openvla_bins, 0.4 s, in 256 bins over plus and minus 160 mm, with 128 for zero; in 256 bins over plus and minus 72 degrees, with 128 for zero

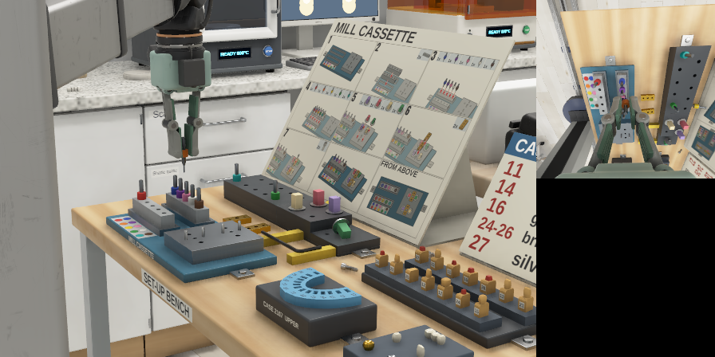R -121 -47 1270, 1 97 26, 87 -13 48, 12. Camera 390, -1 -97 -25

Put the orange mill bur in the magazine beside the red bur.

101 153 117 128 128 128 22
